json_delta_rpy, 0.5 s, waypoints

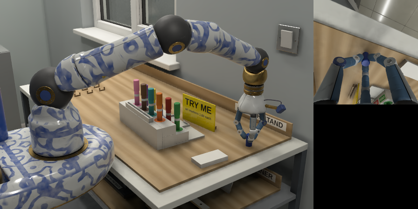R 622 -182 43, 0 0 -100, -98 18 0, 14, tips 0 -15 146, 12 7 146, -15 7 146. Base. Camera -271 -960 612, 53 77 -37, 82 -57 -2

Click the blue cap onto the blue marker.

{"arm": {"position": {"x": -10.7, "y": 19.6, "z": 40.0}, "rotation": {"roll": -0.4, "pitch": 0.1, "yaw": -0.7}, "grip": 0.00, "thumb": {"thumb_x": 0.0, "thumb_y": 12.1, "thumb_z": -5.8}, "index": {"index_x": -16.4, "index_y": -9.0, "index_z": -10.0}, "middle": {"middle_x": 16.5, "middle_y": -8.0, "middle_z": -8.9}}, "base": {"forward": 0.0, "left": 0.1, "turn_left": 0.0}}
